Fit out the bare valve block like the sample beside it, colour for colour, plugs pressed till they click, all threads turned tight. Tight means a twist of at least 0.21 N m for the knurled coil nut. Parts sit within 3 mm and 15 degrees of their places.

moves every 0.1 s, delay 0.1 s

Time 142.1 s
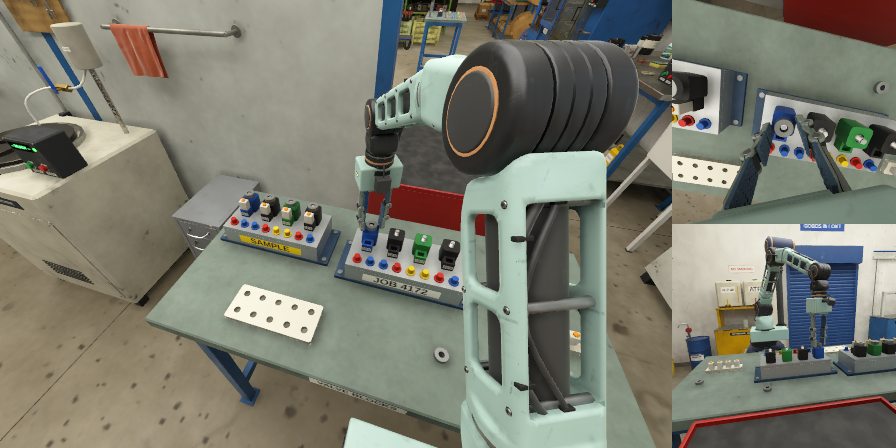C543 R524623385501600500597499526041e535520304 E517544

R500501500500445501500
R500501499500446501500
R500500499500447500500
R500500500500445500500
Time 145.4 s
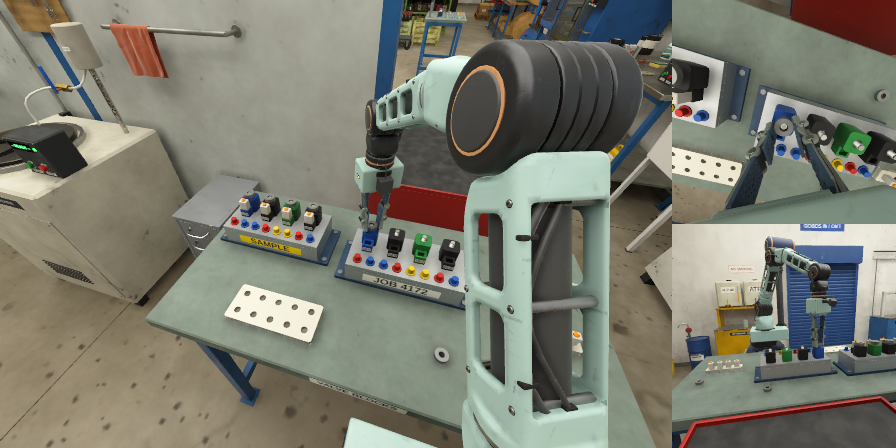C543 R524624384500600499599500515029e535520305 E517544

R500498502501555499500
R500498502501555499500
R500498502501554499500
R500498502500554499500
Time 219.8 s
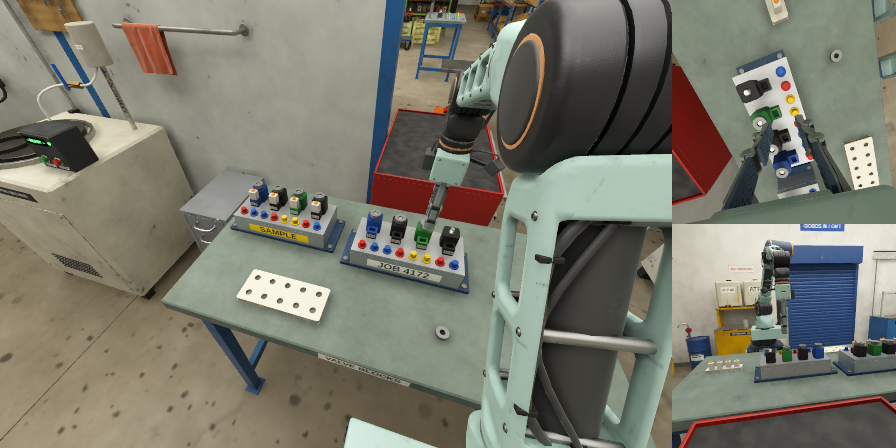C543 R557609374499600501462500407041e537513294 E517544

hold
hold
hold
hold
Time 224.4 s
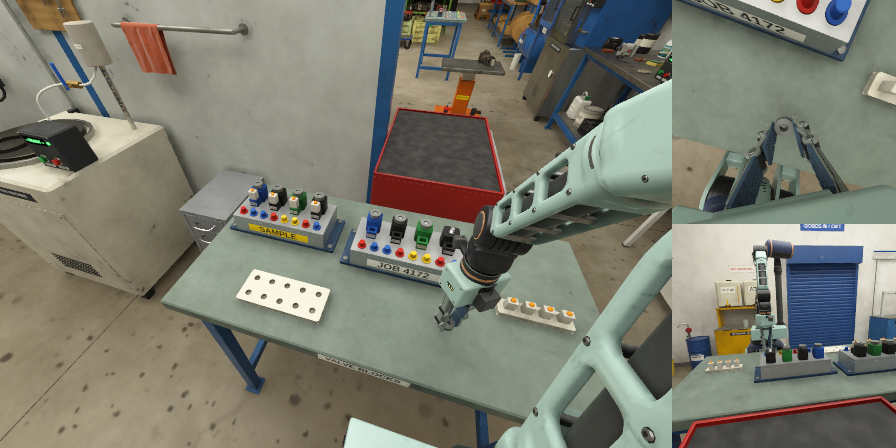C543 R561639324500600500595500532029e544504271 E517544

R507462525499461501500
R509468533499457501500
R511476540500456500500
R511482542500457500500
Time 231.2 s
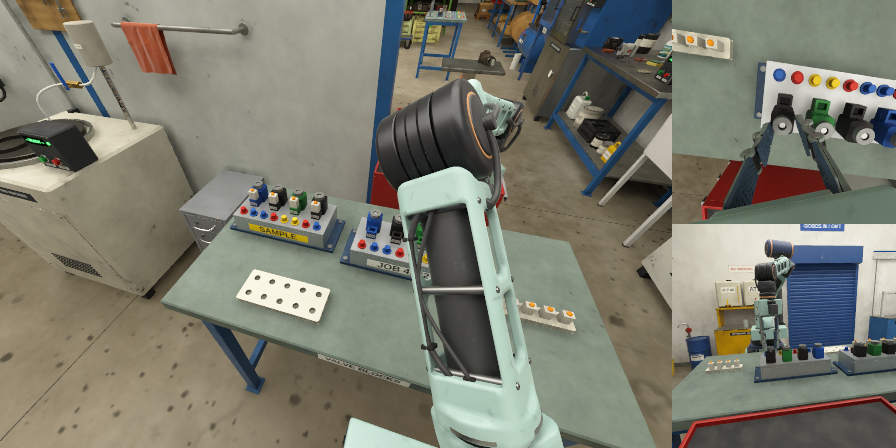C543 R578623381500600500400499490041e524532316 E517544

R501500500500460500500
R501500499500449500500
R501499499500446500500
R500500500500446500500
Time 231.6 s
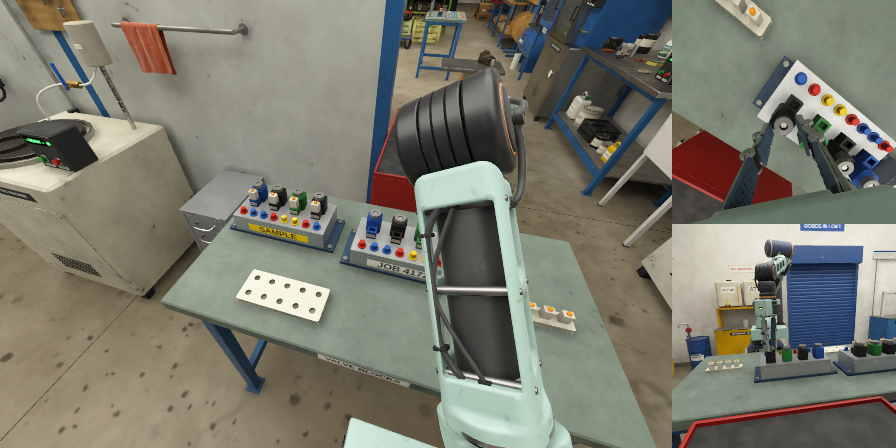C543 R578623381500600500423500436041e527530314 E517544

R500500500500445500500
R501500500500445501500e512494495
R501500500500445501500
R500500500500446500500
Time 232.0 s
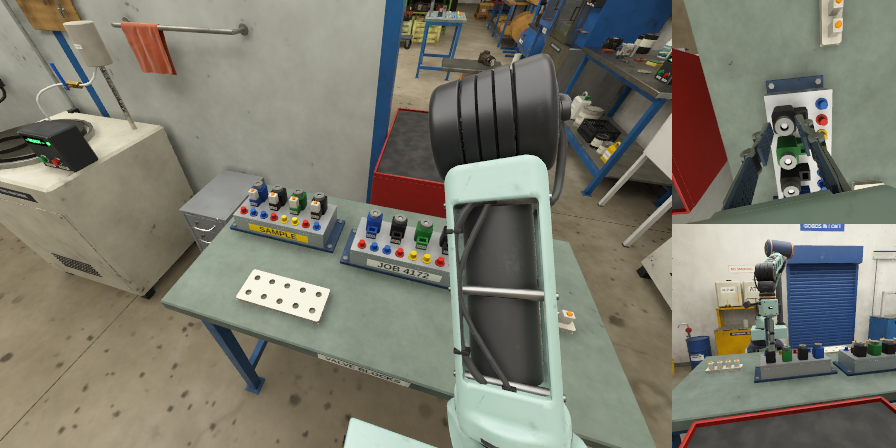C543 R578623381500600500496500400041e533526311 E517544

R500500500500446500500
R500500500499447500500
R501500500499446500500
R500500500500446501500
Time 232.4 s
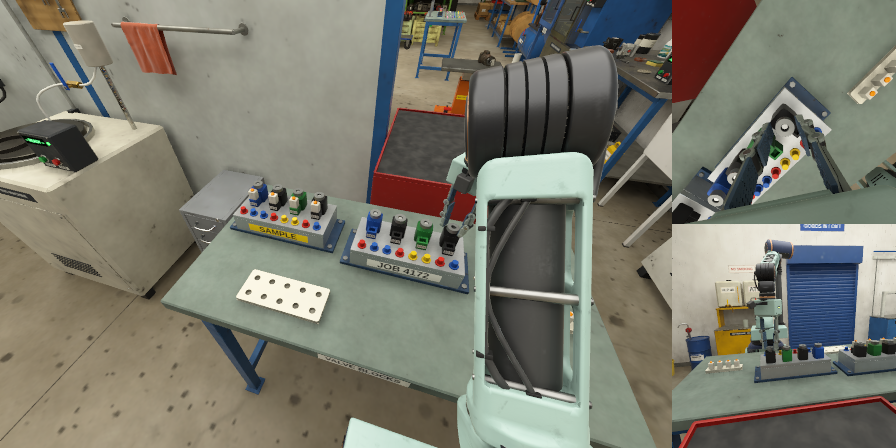C543 R578623381501600500570499429041e539524309 E517544

R500500499500446501500
R500500499500446500500
R500501500500445500500e509498497
R501500500500445500500
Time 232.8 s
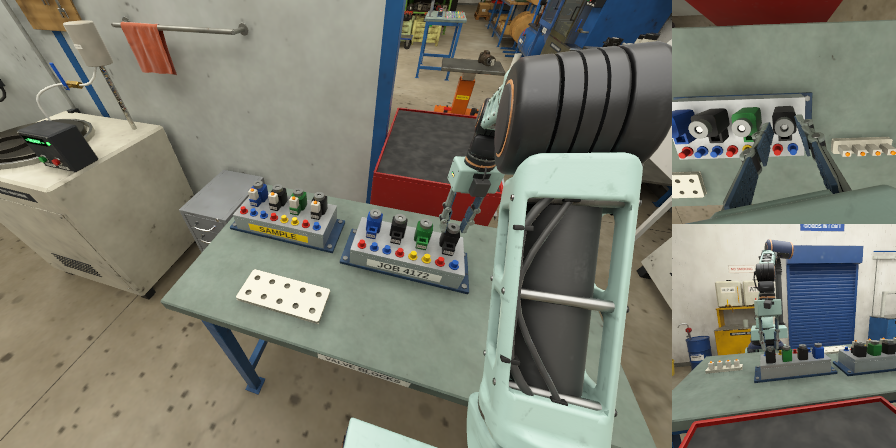C543 R578623381500600500600500503041e545522306 E517544

R501500500500446501500
R500500500500446501500
R500500500500446500500
R500500500500446500500
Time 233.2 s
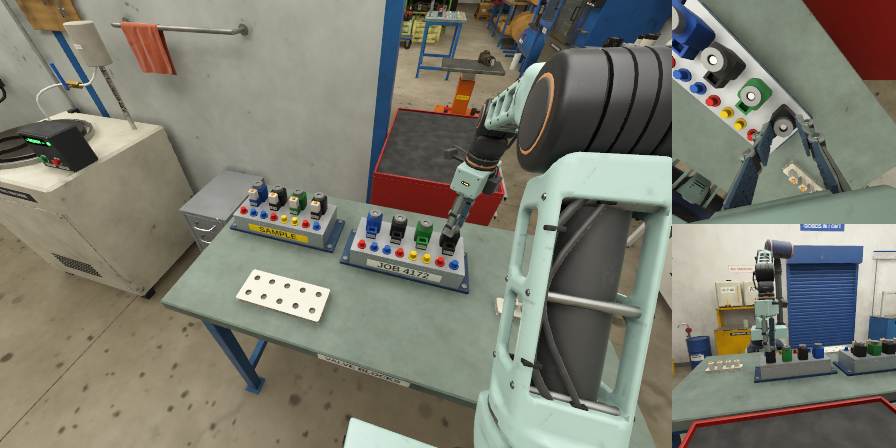C543 R578623381500600500565500576041e550521305 E517544

R500500500500446500500
R500501500500446500500
R500501500500445501500
R500500500499445501500e509501498
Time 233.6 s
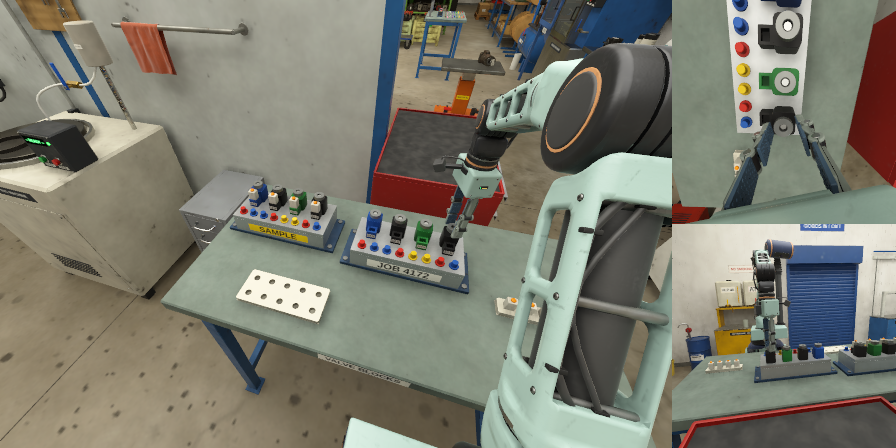C543 R578623381500600500489500599041e555521303 E517544

R500500500500447500500
R499500500500458500500
R501500499500472500485
R501500500500486500500
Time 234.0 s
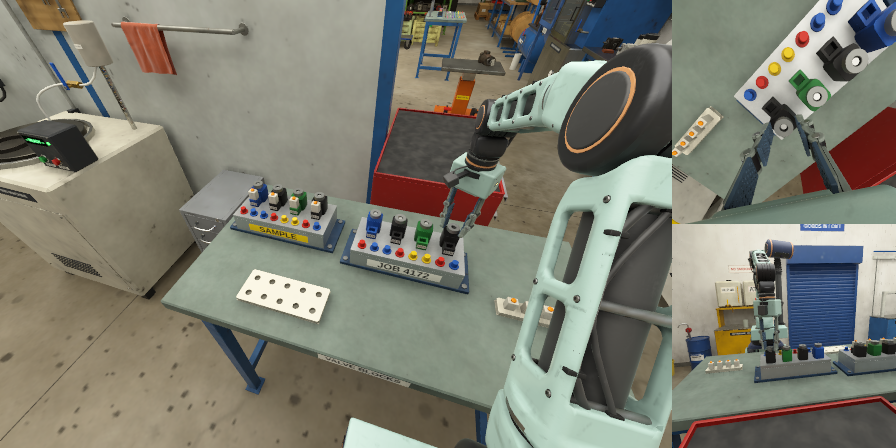C543 R578623381500600500428500569041e559521302 E517544

hold
R499500500
R500501500500502500500
R500501500500519500500
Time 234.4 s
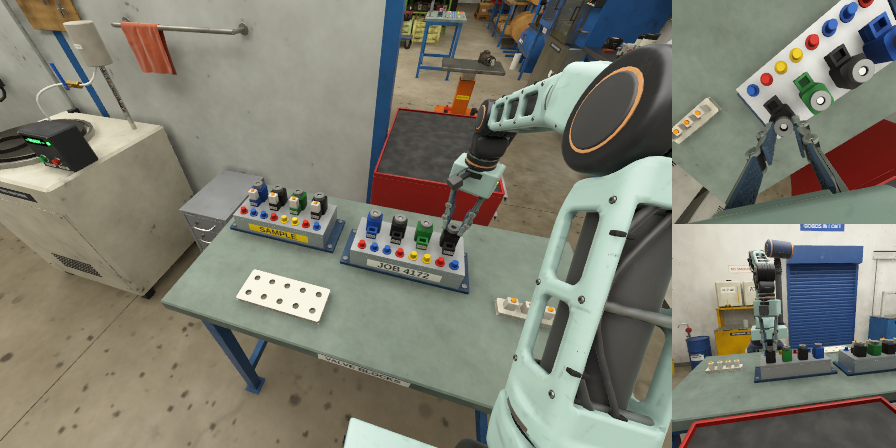C543 R578623381500600500423500564029e560522302 E517544

R500500500500540500496
R500500500500552500500
R500500500500554500500
R499500500500554499500
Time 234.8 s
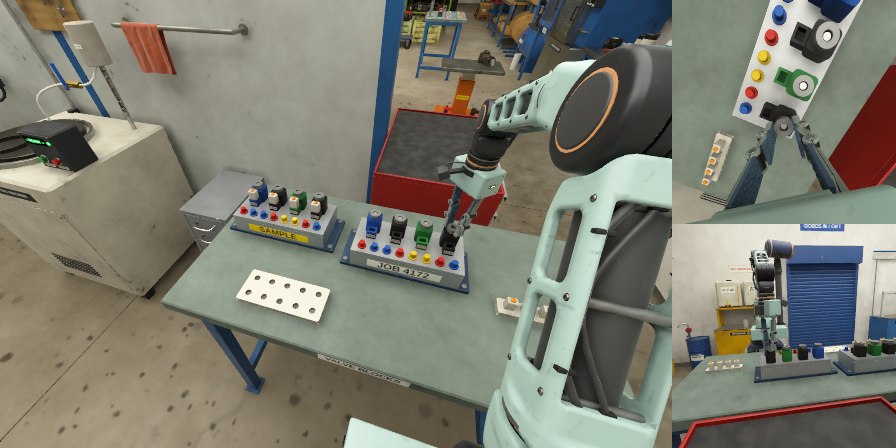C543 R578623381500600500472500596029e557521303 E517544

R499500500500555499500
R499500501500555500500
R499500501500554500500
R499500501500554499500e484501504
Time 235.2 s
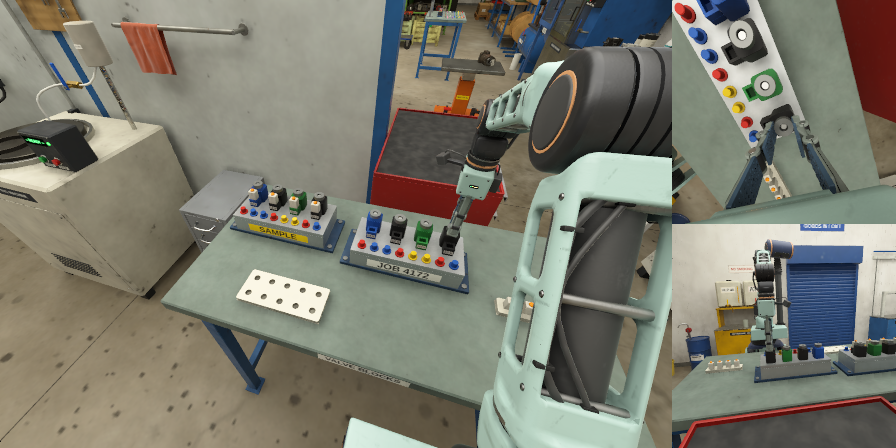C543 R578624381500600500543500590029e553521304 E517544

R499499501500554499500
R499499502500554499500
R499499502501555499500
R500499502501554499500
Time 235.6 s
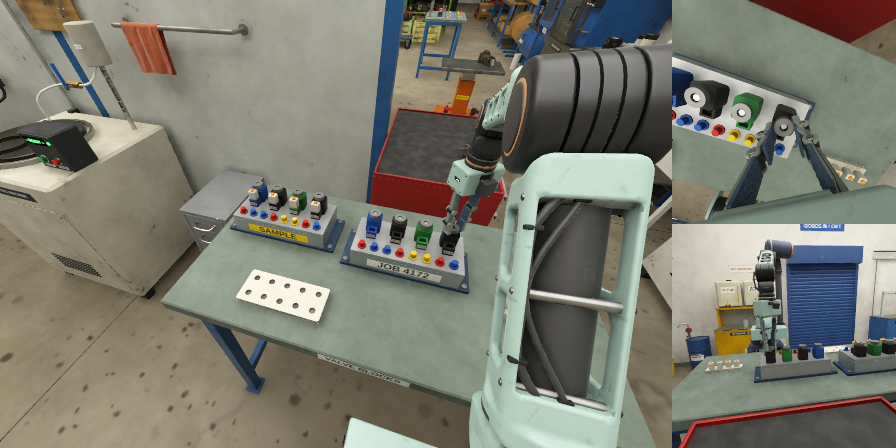C543 R578624381500600499596500529029e547522306 E517544

R500499502501554500500
R500499502501555499500
R500499502500554499500e484504505
R500498502501554499500
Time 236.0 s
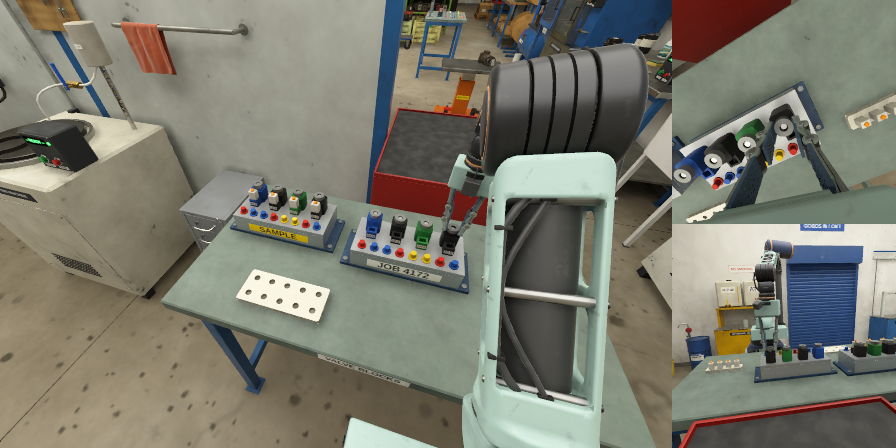C543 R578624381500600500581500442029e542523308 E517544

R500498502501555499500
R500498502501555499500
R500498502500554499500
R500498502500555499500
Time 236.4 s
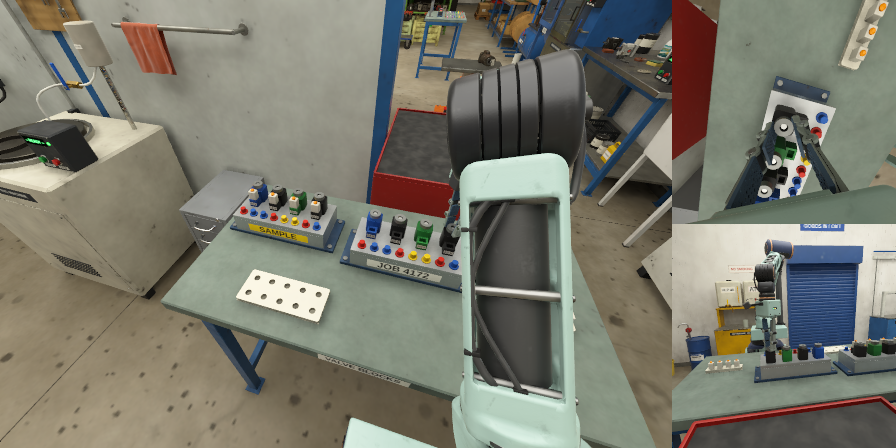C543 R578624381500600500513500401029e536525310 E517544

R500498502501555499500e484507506
R500497501501554499500
R499497501501555499500
R499497501501554499500
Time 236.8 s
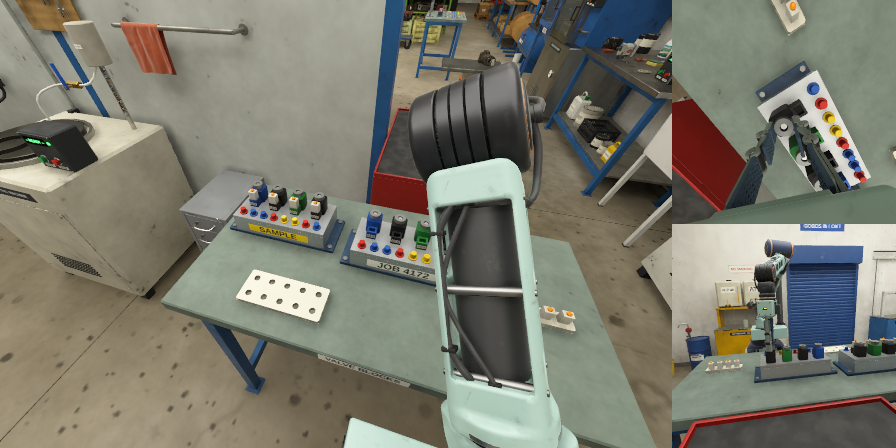C543 R578624381500600499436500423029e530528312 E517544

R499497501501554500500
R499497501500543500500
R499497501500527500500
R499497501501513500500
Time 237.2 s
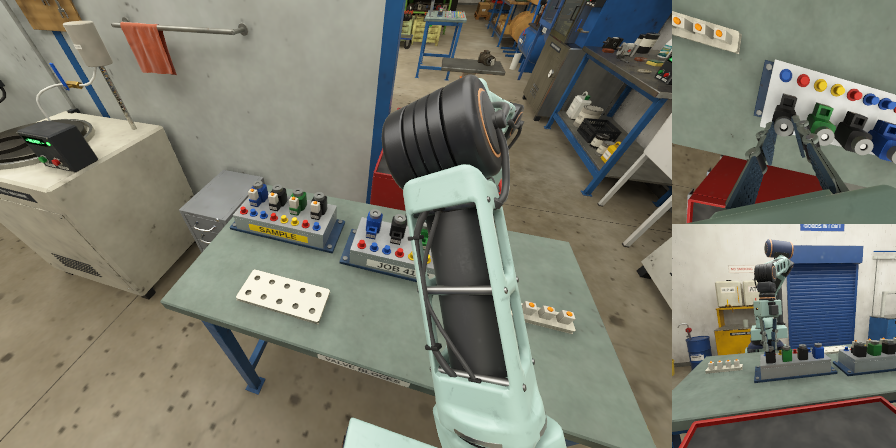C543 R578624381500600499402500483029e525531315 E517544

R498497501501505500500
hold
hold
R499500500500500500500
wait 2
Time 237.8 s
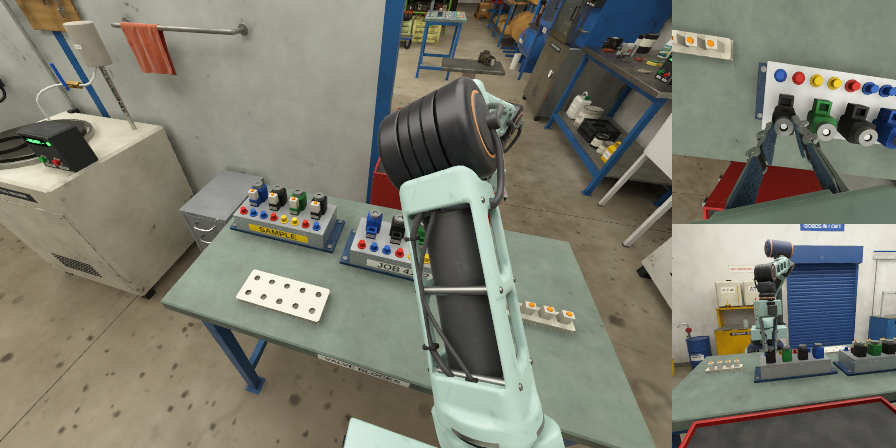C543 R578624381500600500400500491029e524532315 E517544

hold
R500500500500500500500
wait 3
R500500500500500500512
R499499500500499500500
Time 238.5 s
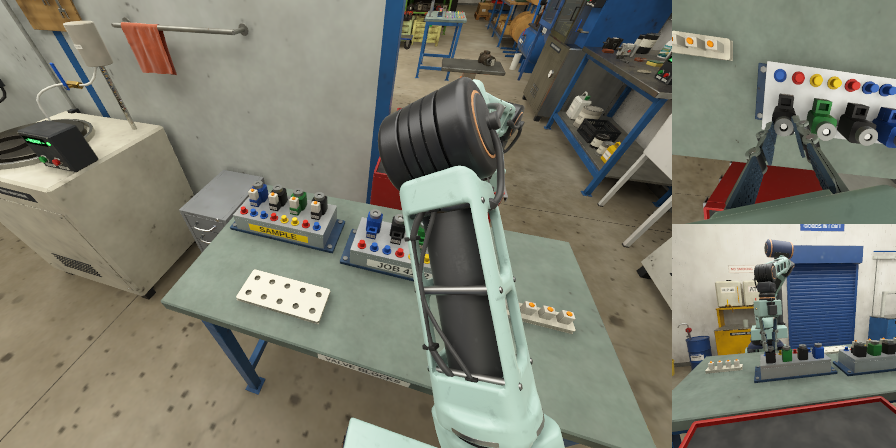C543 R578624381500600500400500492029e524532315 E517544

R499498501
R499498501500499500500
R500499500500497500500
R500500499500479500500
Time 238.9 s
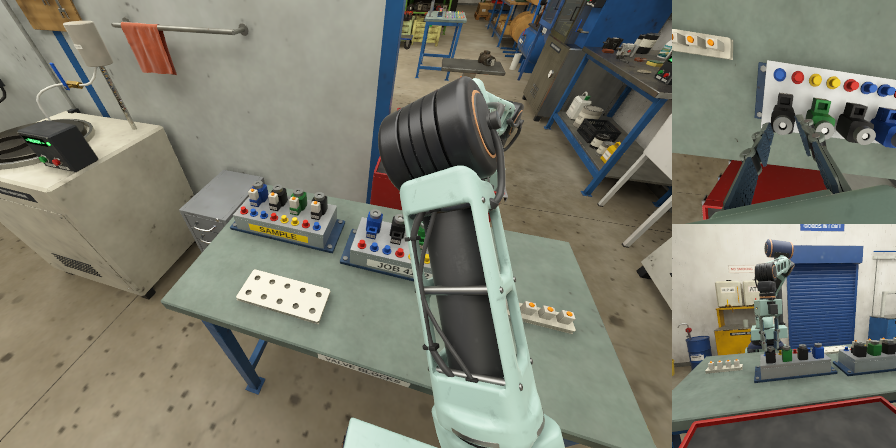C543 R578624381500600500400500490041e524532315 E517544

R500500499500458500500
R501500500500448500500
R501500500500446500500
R501500500500446500500
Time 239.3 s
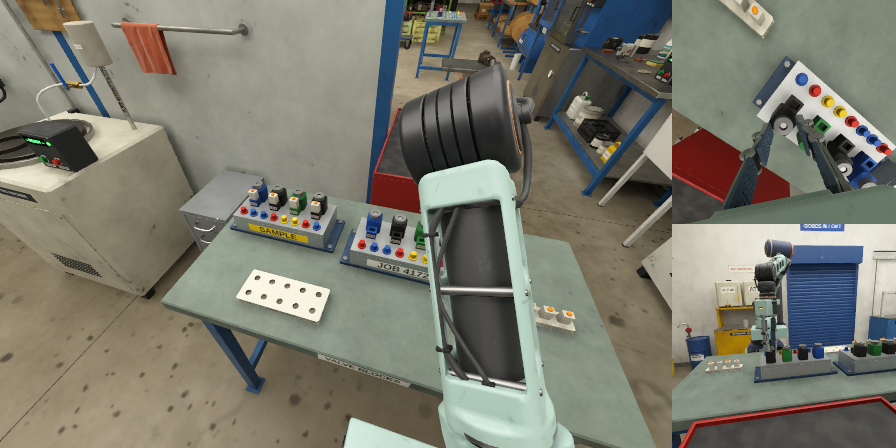C543 R578624381500600500425500434041e528529313 E517544

R500500500499446500500
R500500500499446500500
R500500500500446501500e511495496
R500500499500446501500
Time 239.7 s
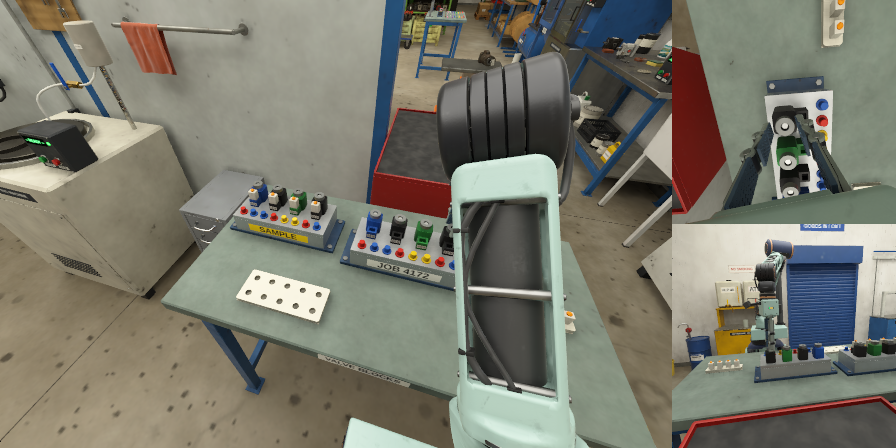C543 R578624381500600500498500400041e534526310 E517544

R500500500500446500500
R500500500500445500500
R500501500499446500500
R500500500499445500500
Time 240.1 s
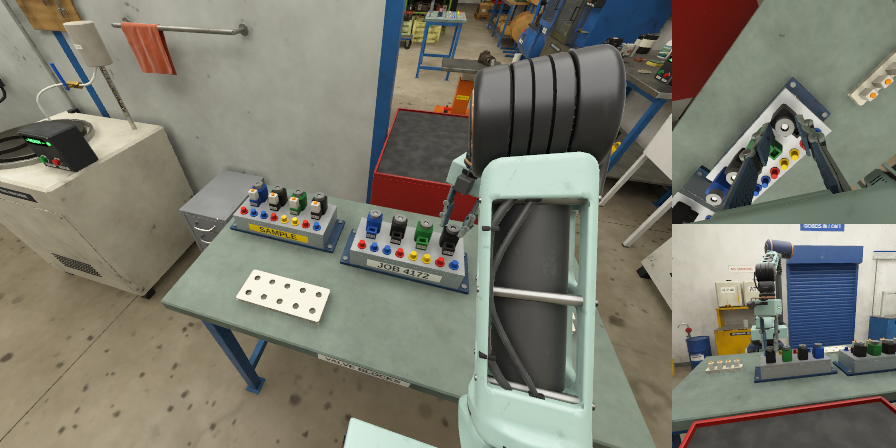C543 R578624381500600500571500430041e539523308 E517544

R500500500500445501500
R501500500500446501500
R501500500500447500500
R500500500500446500500
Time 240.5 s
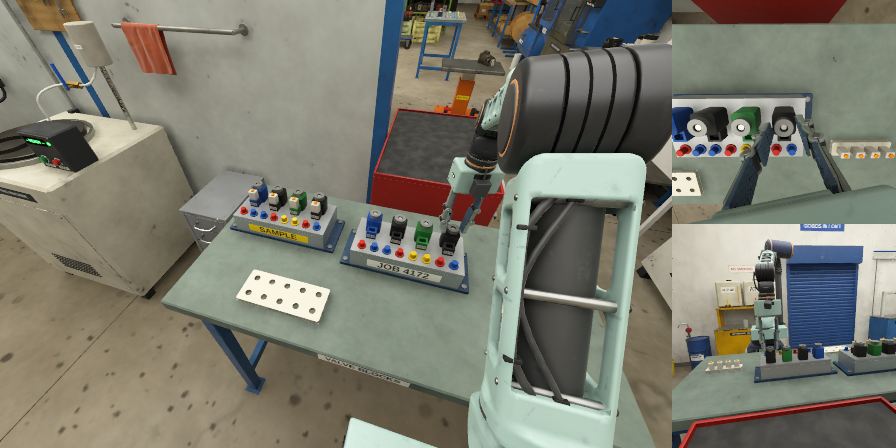C543 R578624381500600500600500495041e545522306 E517544

R500500499500446501500e509499497
R500500500500446501500
R499500500500445500500
R501500500500446500500
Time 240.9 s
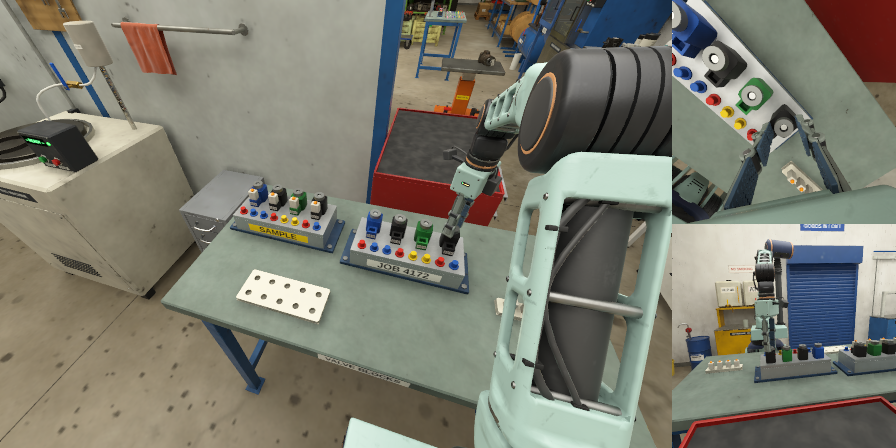C543 R578624381500600500571500570041e550521305 E517544

R501501500500445500500
R500501500500445500500
R500500499500445500500
R500500499500445501500
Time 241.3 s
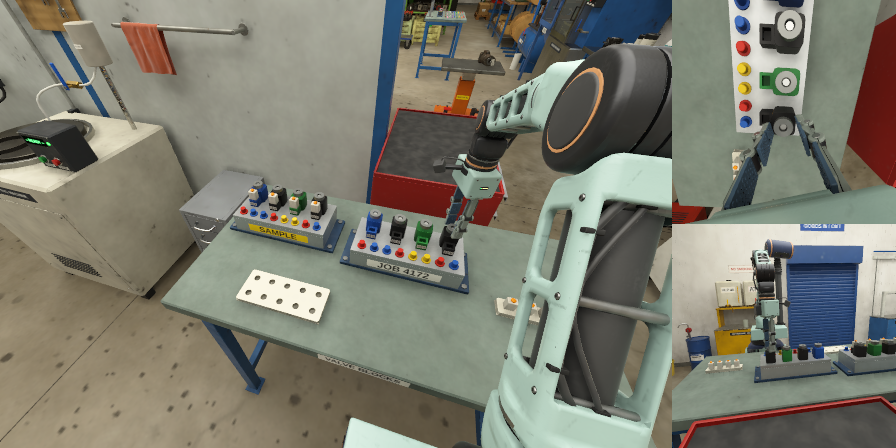C543 R578624381500600500498500600041e555521303 E517544

R500500500499447501500
R500500500500460500500
R500500500500474500484
R500500500500487500500
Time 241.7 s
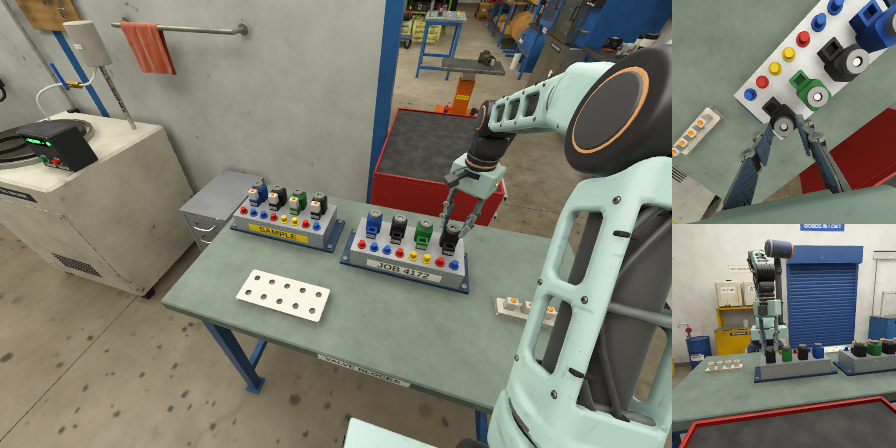C543 R578624381500600500431500572041e560522302 E517544

hold
hold
R500500500500503500500
R500500500500521500500
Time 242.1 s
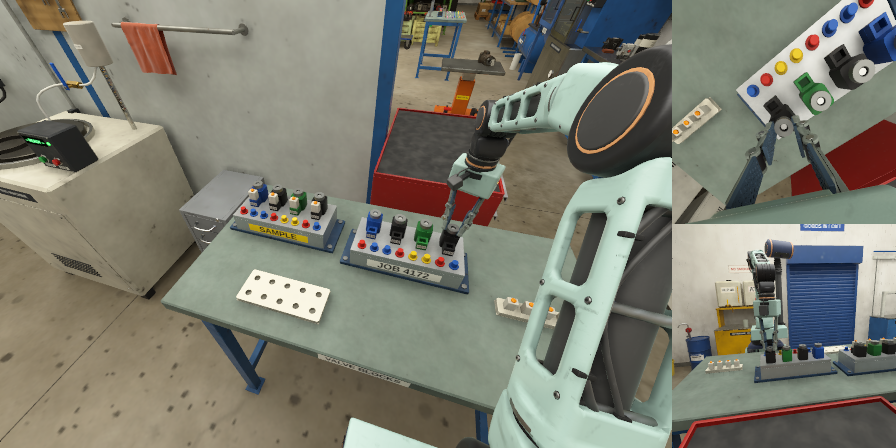C543 R578624381500600500423500564029e561522302 E517544

R500500500500542500500
R500500500500553499500e485498503
R500500500500554499500
R500500500500554499500
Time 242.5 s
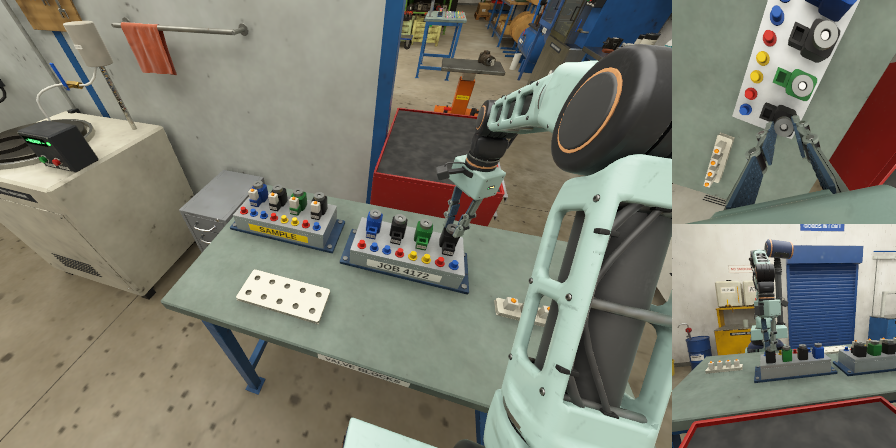C543 R578624381500600500475500597029e558521303 E517544

R500500500500554499500
R500500501500555499500
R500500501500555499500
R500499501500555499500
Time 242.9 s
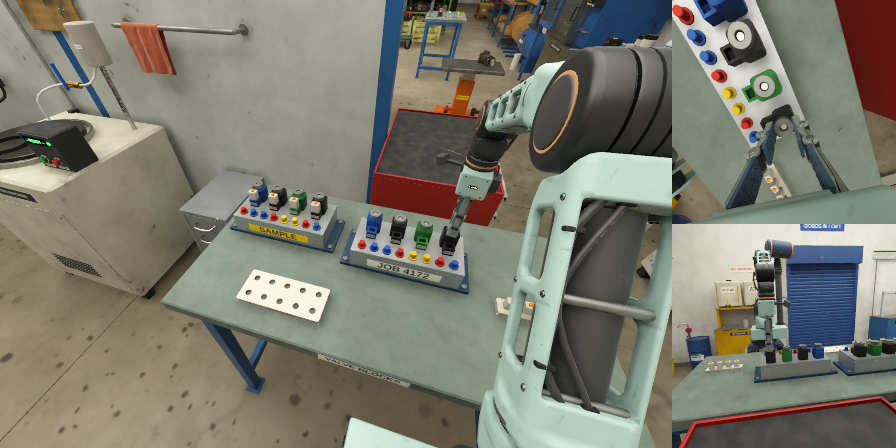C543 R578624381500600500553500585029e553521304 E517544

R500499501500555500500
R500499501500554500500e485502504
R500499501500555499500
R500499501500554499500
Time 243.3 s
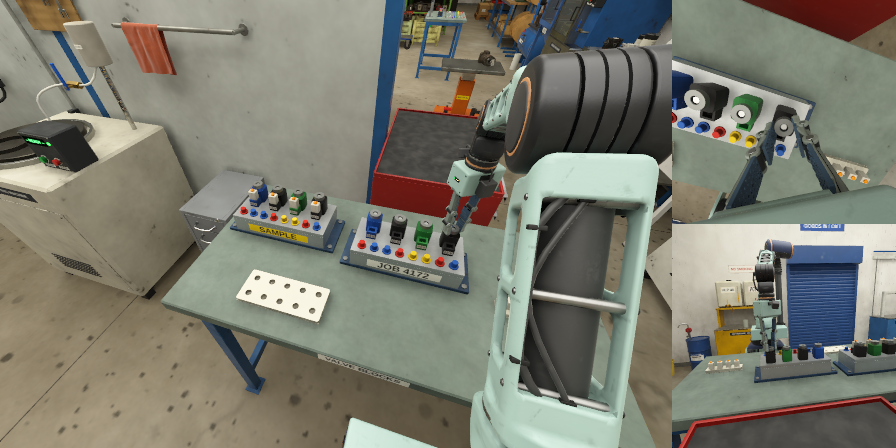C543 R578624381500600500598500517029e547522306 E517544

R500499501501554499500
R500499501501555499500
R500498501500555499500
R500498501500554499500
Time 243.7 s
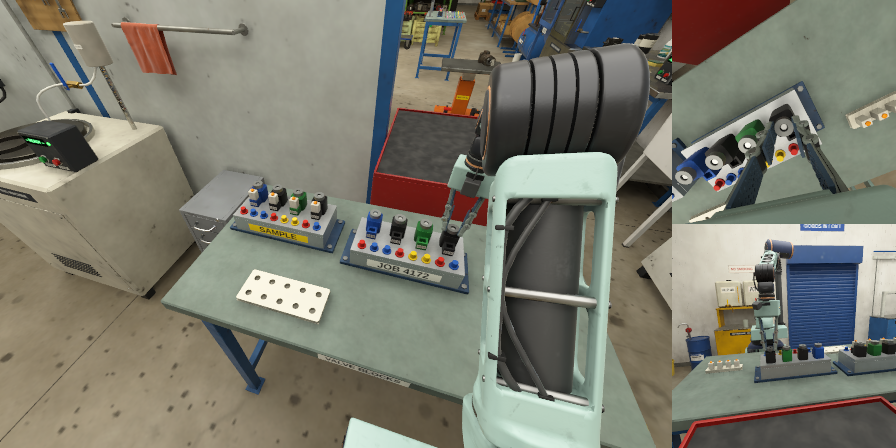C543 R578624381500600500580500440029e542523308 E517544

R500498501500555499500
R500498501501554499500
R500498501501555499500e483506506
R499498502500555499500
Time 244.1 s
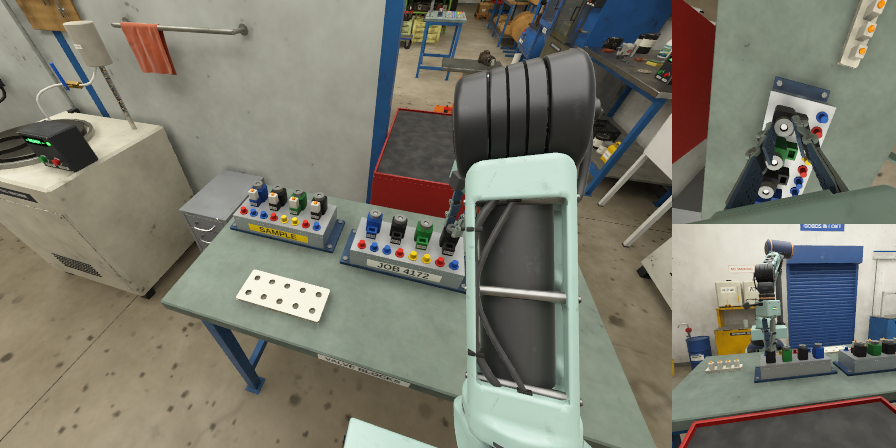C543 R578624381500600500521500402029e537525309 E517544

R499497502500555499500
R499497501501555499500
R499497501501553499500
R499497501501554500500
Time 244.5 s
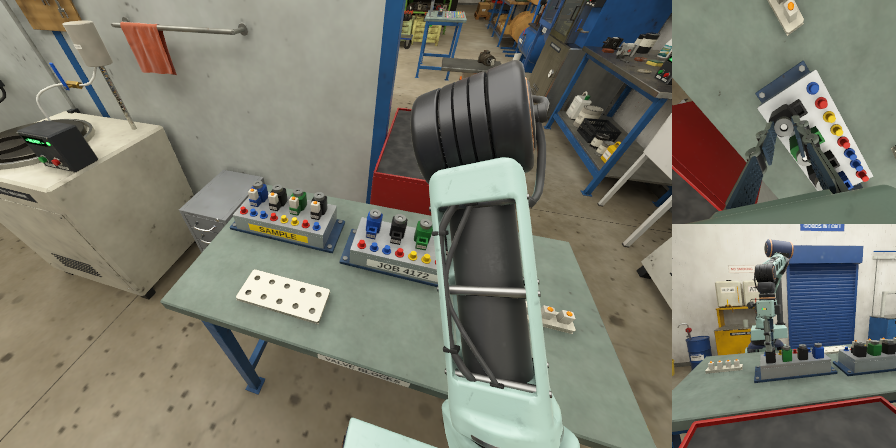C543 R578624381500600500434500425029e530528312 E517544

R499497502500553500500
R499497502500541500500
R499497501501526500500
R499497501501513500500
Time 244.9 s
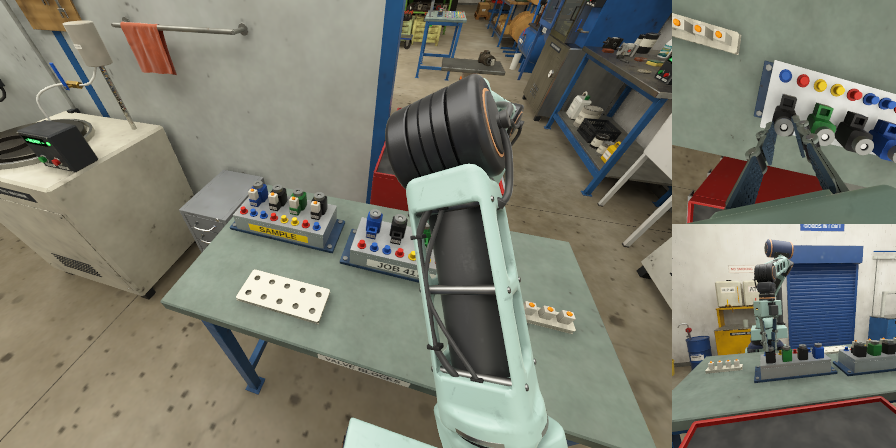C543 R578624381500600499401499483029e526531315 E517544

hold
hold
R500500500500500500500
hold
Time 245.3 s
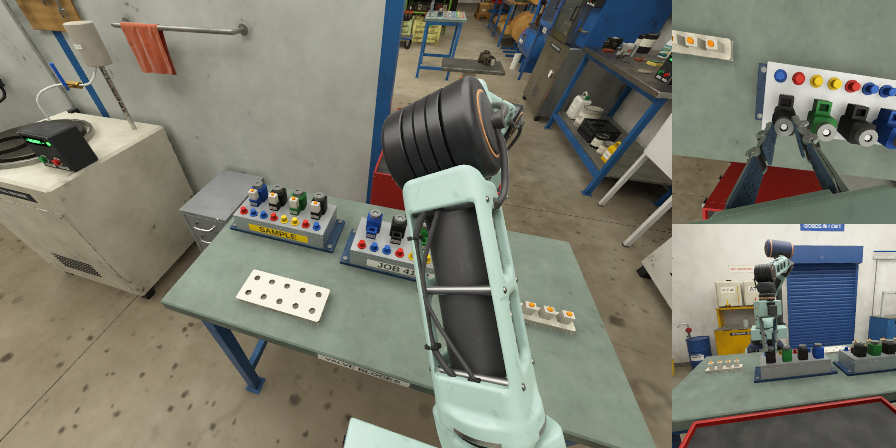C543 R578624381500600499400500491029e525532315 E517544

hold
hold
R500500500500500500512
R499499500500499500500
R499498501
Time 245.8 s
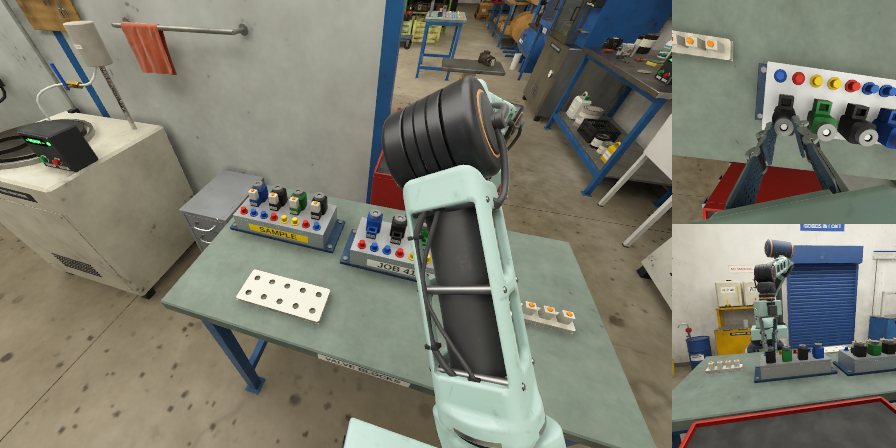C543 R578624381500600499400500491029e525532315 E517544

R499498501
R500499500500499500500
R500500499500483500500
R500501499500461500500
